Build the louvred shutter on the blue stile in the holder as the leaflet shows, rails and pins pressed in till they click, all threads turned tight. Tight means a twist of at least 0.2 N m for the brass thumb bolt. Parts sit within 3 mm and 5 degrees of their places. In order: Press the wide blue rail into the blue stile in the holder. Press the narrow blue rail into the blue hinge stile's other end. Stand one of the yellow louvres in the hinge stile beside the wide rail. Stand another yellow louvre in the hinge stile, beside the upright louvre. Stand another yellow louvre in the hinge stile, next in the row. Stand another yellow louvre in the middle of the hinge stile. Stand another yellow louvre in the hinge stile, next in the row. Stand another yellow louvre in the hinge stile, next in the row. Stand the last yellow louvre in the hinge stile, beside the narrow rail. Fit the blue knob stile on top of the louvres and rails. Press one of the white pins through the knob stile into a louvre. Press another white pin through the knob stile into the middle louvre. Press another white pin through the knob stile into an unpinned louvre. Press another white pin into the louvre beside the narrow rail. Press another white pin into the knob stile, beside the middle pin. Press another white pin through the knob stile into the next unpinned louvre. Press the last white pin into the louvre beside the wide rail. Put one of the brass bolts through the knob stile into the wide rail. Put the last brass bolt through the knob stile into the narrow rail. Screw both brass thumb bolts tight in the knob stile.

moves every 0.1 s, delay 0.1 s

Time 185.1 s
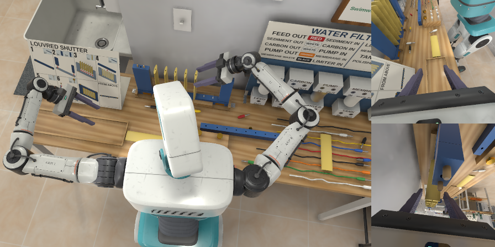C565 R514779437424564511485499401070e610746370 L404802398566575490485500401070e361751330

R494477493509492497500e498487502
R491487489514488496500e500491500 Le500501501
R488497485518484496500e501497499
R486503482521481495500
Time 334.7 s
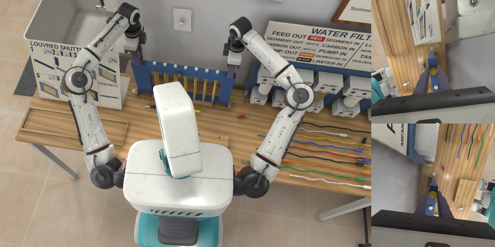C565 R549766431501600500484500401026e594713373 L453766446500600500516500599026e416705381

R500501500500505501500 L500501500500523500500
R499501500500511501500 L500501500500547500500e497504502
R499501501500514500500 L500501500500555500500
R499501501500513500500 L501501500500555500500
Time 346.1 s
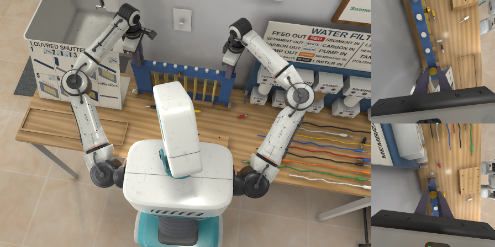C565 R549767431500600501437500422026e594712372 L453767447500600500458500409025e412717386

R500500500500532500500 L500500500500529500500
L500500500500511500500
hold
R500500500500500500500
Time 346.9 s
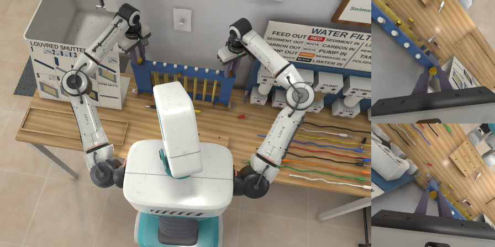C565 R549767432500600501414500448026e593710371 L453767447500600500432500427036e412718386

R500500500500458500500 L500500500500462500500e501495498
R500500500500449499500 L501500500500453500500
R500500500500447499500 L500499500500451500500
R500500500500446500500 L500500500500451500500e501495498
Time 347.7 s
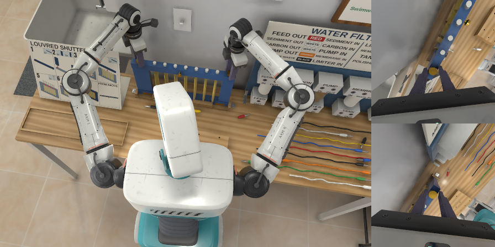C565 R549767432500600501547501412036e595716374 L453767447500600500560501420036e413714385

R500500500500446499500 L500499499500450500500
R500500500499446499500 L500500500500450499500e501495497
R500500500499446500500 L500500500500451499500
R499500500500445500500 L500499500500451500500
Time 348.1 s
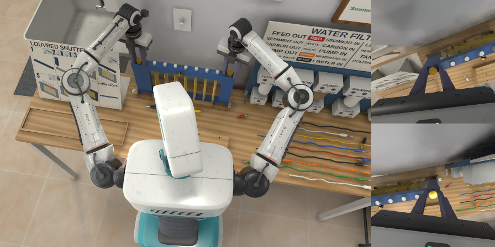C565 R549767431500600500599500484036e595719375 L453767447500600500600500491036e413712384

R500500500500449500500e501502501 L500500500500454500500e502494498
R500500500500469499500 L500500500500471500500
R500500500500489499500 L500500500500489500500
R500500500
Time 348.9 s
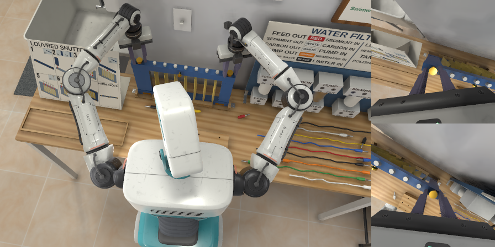C565 R549767432500600501598500522036e595719375 L453767447500600500597500525036e414710383

R500500500500523501500 L500500500500521500500
R500500500501542501500 L500500500500538500500
R500500500500551500500 L500500500500547500500e498504501
R500500500500554501500 L500500500500549500500
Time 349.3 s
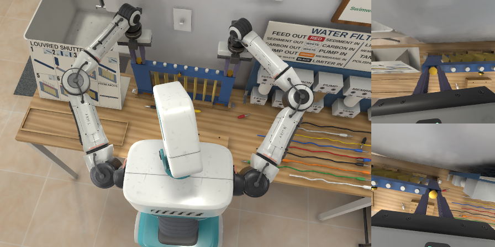C565 R549767432500600501595500470025e595718375 L453767447500600501597500477025e413712384

R500500500500555501500e500493497 L500500500500550500500
R500500500500554501500 L500500500500550500500
R500500500500554501500 L500500500500549500500e500503502
R500500500501554501500 L500500500500549501500
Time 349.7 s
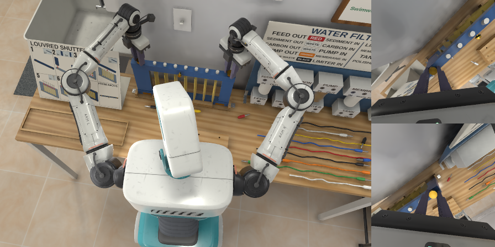C565 R549767432500600500543500410025e594715374 L453767447500600500556500417025e412714385

R500500500501554501500 L500500500500550501500
R500500500500554501500e499492496 L500500500500550500500e499504501
R500500500500554500500 L500500500500550500500
R500500500500554500500 L501500500500549500500
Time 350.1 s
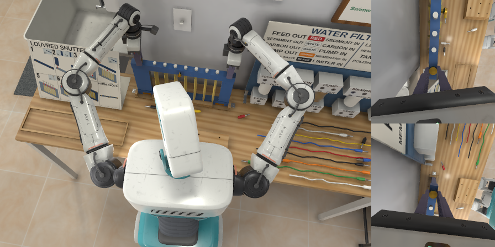C565 R549767432500600501464501407025e594713373 L453767447500600501485501401025e412716385

R500500500500555500500 L501500500500549500500e499503501
R500500500500551500500 L500500500500546500500
R500500500501531500500 L500500499500529500500
R500500500501511500500 L500500500500511500500
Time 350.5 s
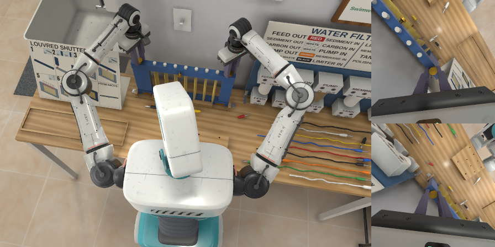C565 R549767432500600501413501451025e593710372 L453767447500600501430501429025e412718386

hold
hold
R500500500500499500511 L500500500500499500511
R500500500500495500500 L500500500500495500500
R500500500500477500500 L500500500500478500500
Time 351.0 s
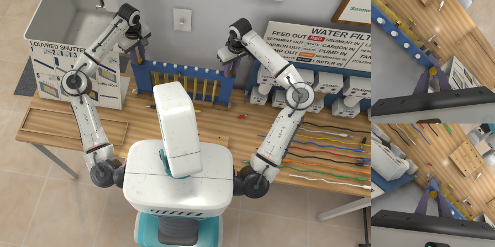C565 R549767432500600501413500450029e593710372 L453767447500600501430501428025e412718386

R500500500500458500500 L500500500500461500500e501495498
R501500500500449499500 L500500500500453500500
R501500500500446499500e501504502 L500500499500451500500
R500500500500446500500 L500500500500451500500
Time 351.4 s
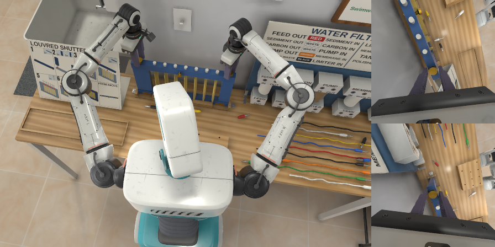C565 R549767432500600501458501409036e594713373 L453767447500600501480501402036e412716385

R499500500500446500500 L500500500500451499500e501494498
R500500500500446499500 L501500500500450499500
R500500500500446499500 L500499500500450500500
R500500500500446499500 L500500500500450500500
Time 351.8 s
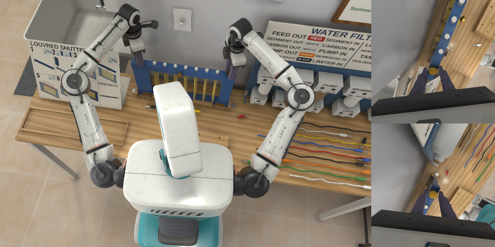C565 R549767432500600501538501407036e595716374 L453767447500600501552501415036e412714385

R500500500500446499500e500503502 L500500500500451500500e502494498
R500500500500446499500 L500500500500451500500
R500500500500446499500 L500500500500450499500
R500500500499446499500 L500500500500450499500e501495497
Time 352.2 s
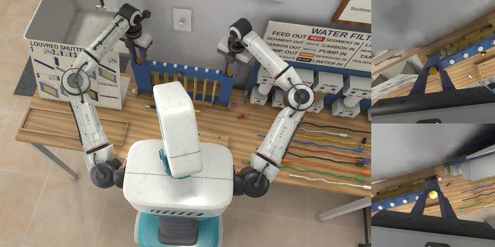C565 R549767432500600501593500464036e595718375 L453767447500600501596501473036e413712384

R500500500499449499500 L500500500500454500500
R500500500500468500500 L500500500500471500500
R500500500500489500500
hold
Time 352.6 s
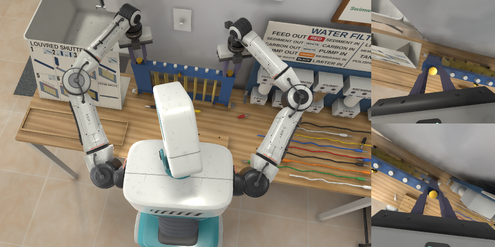C565 R549767432500600501598500522036e595720375 L453767447500600501596500526036e414711384

hold
R500500500500501500476 L500500500500501500476
R500500500500505500500 L500500500500505500500
R500500500500523500500 L500500500500521500500
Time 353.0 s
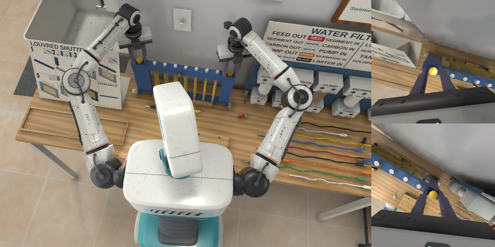C565 R549767432500600501598500521036e595720376 L453767447500600501597500525036e413711384

R500500500500542501500e501493497 L500500500500538500500e499502501
R500500500500551501500 L500500500500547500500
R500500500500554500500 L500500500500549501500
R500500500500554500500 L500500500500550501500e500504502
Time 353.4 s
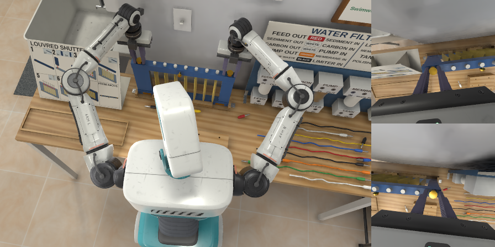C565 R549767432500600501592500460035e595717375 L453767447500600501595500469025e413713384

R500500500501554501500 L500500500500550500500
R500500500501554501500 L500500500500549500500
R500500500500554501500e499492497 L500500500500549501500e500502501
R500500500500554501500 L500500500500550500500
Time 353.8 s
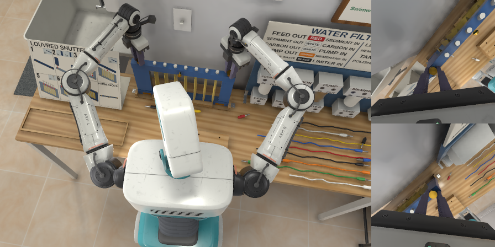C565 R549767432500600501534501406025e594715374 L453767447500600500549500413025e412715385

R500500500500554501500 L500500500500550500500
R500500500500554500500 L500500500500550500500e500503501
R500500500500555500500 L500500500500550500500
R500500499501555501500 L500500499500549500500
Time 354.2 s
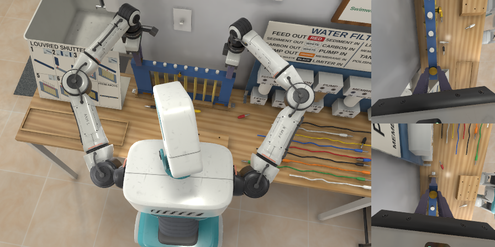C565 R549767432500600500455501411025e594712373 L453767447500600500476500403025e412717386

R500500500501550501500e499491496 L500500500500546500500
R500500500500531500500 L500500500500529500500
R500500500500511500500 L500500500500510500500
R500500500500502500500
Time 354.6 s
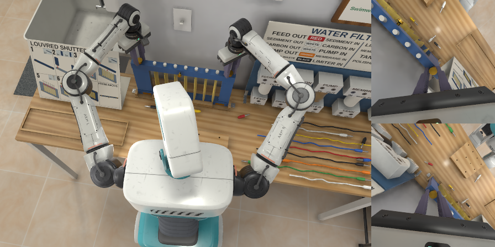C565 R549767432500600501413501451025e593710371 L453767447500600500430500429025e412718386

hold
R500500500500500500511 L500500500500500500511
R500500500500499500500 L500500500500499500500
R500500500500494500500 L500500500500495500500
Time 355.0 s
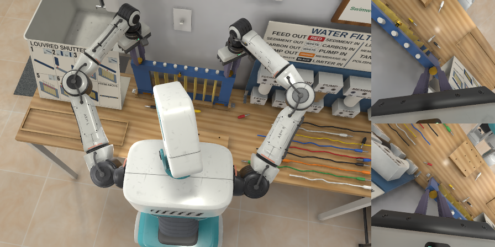C565 R549767432500600501413501451025e593710371 L453767447500600500430500429025e412718386

R500499500500477500500 L500499500500479500500e501496499
R500499500500458500500 L500499500500462500500
R500500500500449499500 L501500500500453500500
R500501500500447499500 L500500500500451500500e501495498
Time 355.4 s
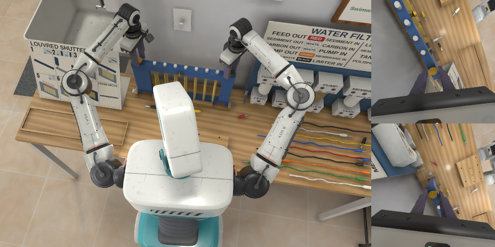C565 R549767432500600501450501414036e594712372 L453767447500600500471500404036e412717386

R500500500500446500500 L500500500500451500500
R500500499499446500500 L500499499500450500500
R501500500500446499500e500504502 L500500500500450500500e501495498
R500501500500446499500 L500500500500451500500
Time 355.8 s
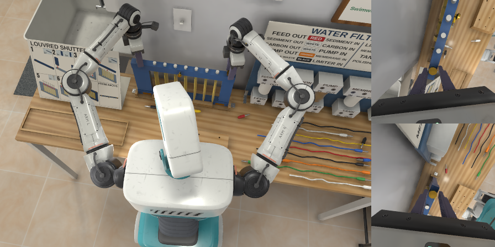C565 R549767432500600501528501404036e595715374 L453767447500600500544501410036e412715385

R500500500500446499500 L500500500500451500500
R500500500500446499500 L500500500500450500500e501495497
R500500500500446500500 L500500500500450499500
R500500500500446500500 L500500500500451499500e501494497
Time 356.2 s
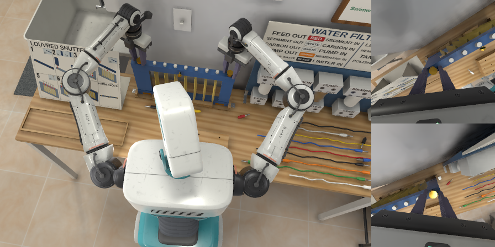C565 R549767432500600501589501455036e595718375 L453767447500600501593500464036e413713384

R500500500500445499500 L500500500500451500500
R500500500500449499500e499502502 L501500500500454500500
R500500500500469499500 L500500500500471500500
R499500500500489500500 L499500500500489500500
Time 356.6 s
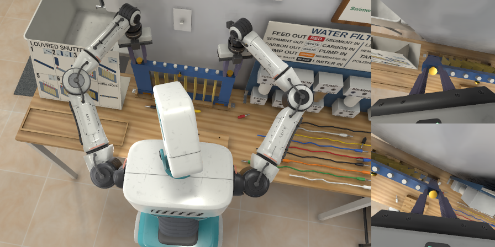C565 R549767432500600501598500521036e595719375 L453767447500600500597500525036e414711384

R499500500 L500500500
L500500500
R500500500500501500476 L500500500500501500476
L500500500500502500500
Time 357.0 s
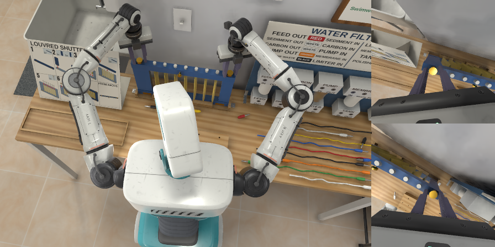C565 R549767432500600501598500522036e595719375 L453767447500600500596500526036e414711384

R500500500500505500500 L500500500500505500500
R500500500500523500500 L500500500500521500500
R500500500500542500500 L500500500500538500500e498503501
R500500500500551500500 L500500500500547500500
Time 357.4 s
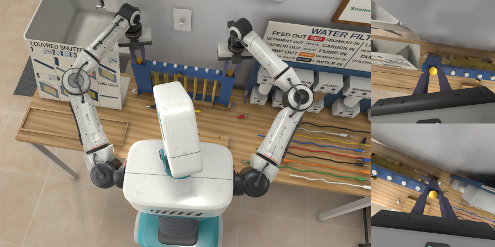C565 R549767432500600501599500489036e595719375 L453767447500600501600500496025e413712384

R500500500500553501500 L500500500500549500500
R500500500500554501500e500493497 L500500500500550500500e499504501
R500500500500554501500 L500500500500550500500
R500500500500554501500 L500500500500549500500
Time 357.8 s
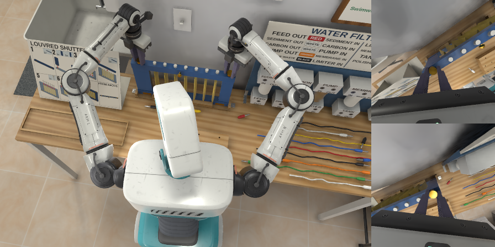C565 R549767432500600501552501415025e595716374 L453767447500600501564500423025e412714385

R500500500500554501500 L500500500500549501500e500503501
R500500500500555501500 L500500500500550501500
R500500500500555501500 L500500500500550500500
R500500500500554501500e499491496 L500500500500550500500e499503501
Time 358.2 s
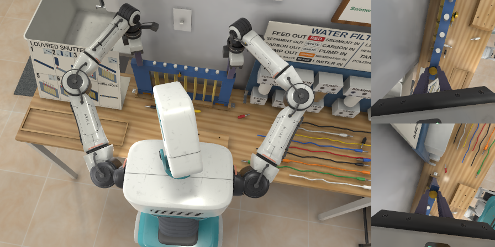C565 R549767432500600500483501401025e594714373 L453767447500600500504500400025e412716386

R500500500501554501500 L500500500500550500500
R500500500501554500500 L500500500500549500500
R500500500500550500500 L500500500500546500500e500502501
R500500500500532501500 L500500500500529500500
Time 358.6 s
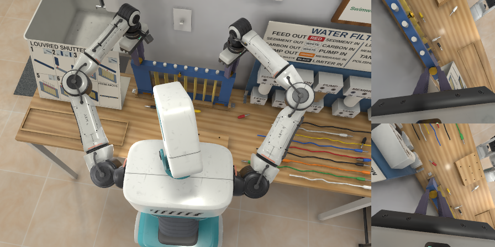C565 R549767432500600501415500448025e593711372 L453767447500600500432500427025e412717386

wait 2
R500500500500500500500 L500500500500500500500
hold
R500500500500500500511 L500500500500500500511
R500500500500499500500 L500500500500499500500
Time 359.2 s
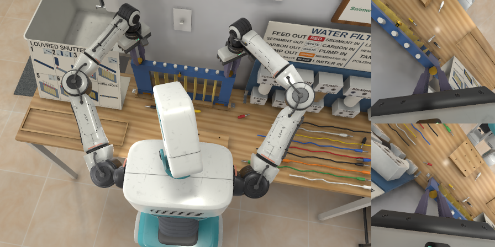C565 R549767432500600501413500451025e593711372 L453767447500600500430501429025e412717386

R500500500500495500500 L500500500500495500500
R500500500500477500500 L500500500500479500500
R500500500500458500500 L500500500500462500500
R500500500500449499500 L500500500500453500500e501495498
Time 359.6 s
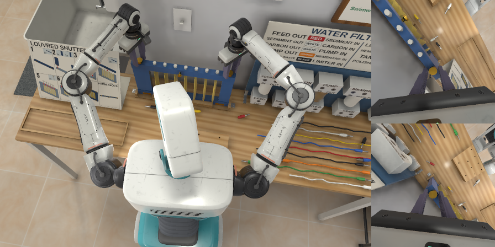C565 R548767432500600501434500425036e594712372 L453767447500600501454501411036e412717386

R501500500500446499500e502504501 L500500500500451500500
R500500499500446500500 L500499500500451500500
R500500499500446500500 L501500500500451500500
R500500500500446499500 L500500500500450500500
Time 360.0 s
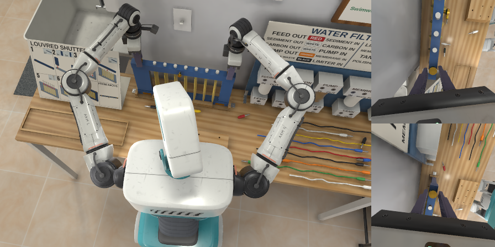C565 R549767431500600501508501400036e595715373 L453767447500600501526501403036e412715385

R500500500500446499500 L500500500500450500500e501495497
R500500500500446499500 L500500500500450500500
R500500500499446499500e499503502 L500499500500451500500
R500500501499446499500 L500500500500451499500
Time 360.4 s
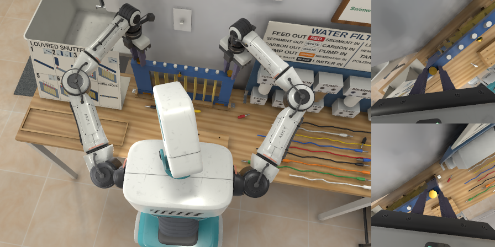C565 R549767431500600501578501438036e595717374 L453767447499600501585501447036e413713385

R499500500500446500500 L500500500500450499500e501494497
R500500500500446500500 L500500500500450500500
R501500500500449499500 L501499499500454500500
R500500500500468499500 L500500500500472500500
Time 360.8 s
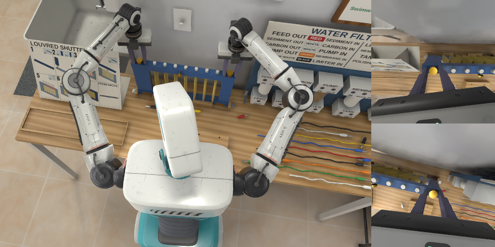C565 R549767432500600501599500512036e595720375 L453767447500600500598500517036e414711384

R499500500500489500500 L499500500500490499500
hold
L500500500500500500500
R500500500500500500476 L500500500500501500476
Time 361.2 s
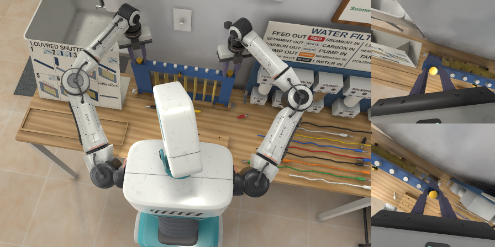C565 R549767432500600501598500522036e595720375 L453767447500600500596500526036e413711384

R500500500500501500500
R500500500500505500500 L500500500500505500500
R500500500500523500500 L501500500500521500500e502499500
R500500500500542500500e500493497 L500500500500538501500
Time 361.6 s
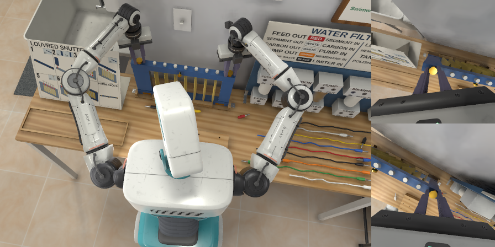C565 R549767432500600501600500507026e595720375 L453767447500600500599500512025e413711384

R500500499500551500500 L500500500500547501500
R500500500500554501500 L500500500500549500500
R500500500500554501500 L500500500500550500500
R500500500500554501500 L500500500500550501500e500504501
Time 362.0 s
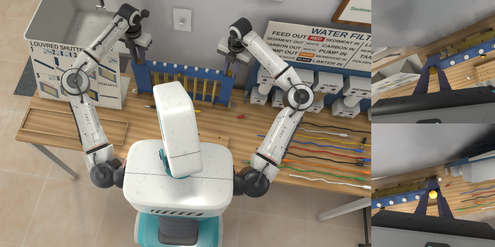C565 R549767432500600501575500434026e595717375 L453767447500600500582500443025e412714385

R500500500500554501500e499493497 L500500500500550500500
R500500500500554501500 L500500500500549500500
R500500500501554501500 L500500500500549501500
R500500500501552501500 L501500500500547500500e500503501
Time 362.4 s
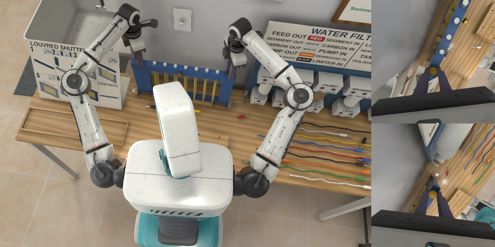C565 R549767432500600500504500400026e594715373 L453767447500600500522500403025e412716385

R500500500501540501500 L501500500500536500500
R500500500501526500500 L501500500500524500500
R500500500500519500500 L501500500500518500500
R500500500500518500500 L501500500500516500500
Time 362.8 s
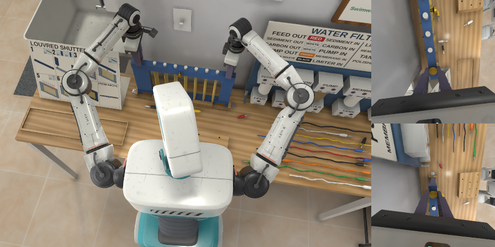C565 R549767432500600500458500409026e594713373 L453767447500600500480500402025e412716386

R500500500501518500500e500495497 L501500500500516500500
R500500500501520500500 L501500500500519500500
R500500500500532500500 L501500500500530500500e499500499
R500500501500542501500 L501500500500539500500
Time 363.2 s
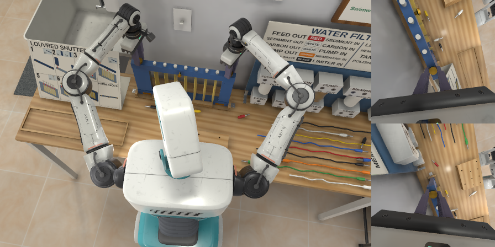C565 R549767432500600500429500430026e594712372 L453767447500600500449500414025e412717386

R500500500501530500500 L501500500500528500500
R500500500501512500500
hold
L500500500500500500500
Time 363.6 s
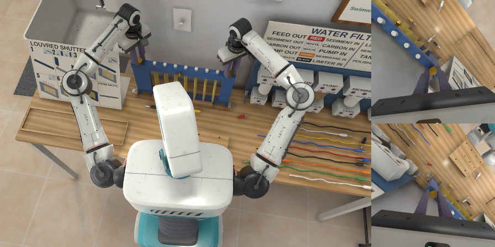C565 R549767432500600501412500452026e594711372 L453767447500600501429500429025e412718386

hold
R500500500500499500510 L500500499500500500511
L501500500500499500500
R500500500500495500500 L501500500500495500500
R500500500500477500500 L500500500500479500500
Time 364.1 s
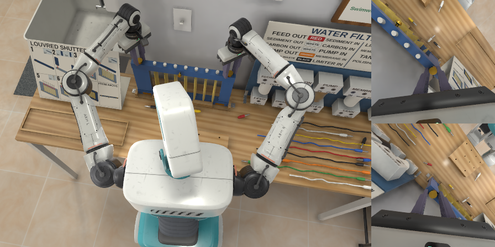C565 R548767432500600501414500449036e593711372 L453767447500600501431500427036e412718386

R501500500500458500500 L499500500500461500500e500496498
R500500500500449500500 L499500500500453500500
R500500500500446499500e501504502 L500500500500451500500
R500501500500446499500 L500500500500450500500
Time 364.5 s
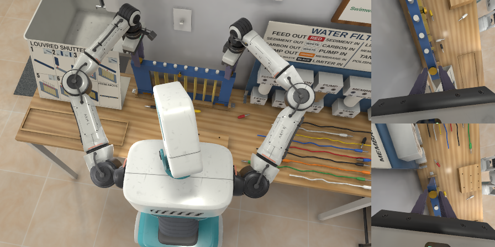C565 R549767432500600501468501405036e594713373 L453767447500600500489500401036e412716386

R500500500500446500500 L500500500500450499500e501495498
R500500500500446500500 L500500500500451499500
R500500500500446499500 L500500500500451500500
R500500500500446499500e500503502 L500500500500450500500e502494498
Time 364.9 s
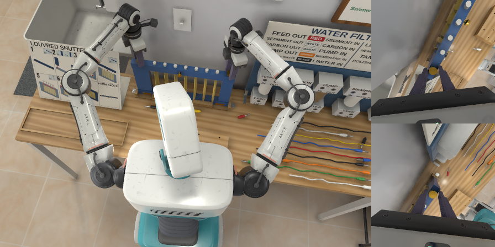C565 R549767432500600501547501412036e595717374 L453767447500600501560500420036e412715385

R500500500500446499500 L500500500500450500500
R500500500500446499500 L500499499500451500500
R500500500500445499500 L500500500500451500500e501495498
R500500500499445500500 L500500500500450500500
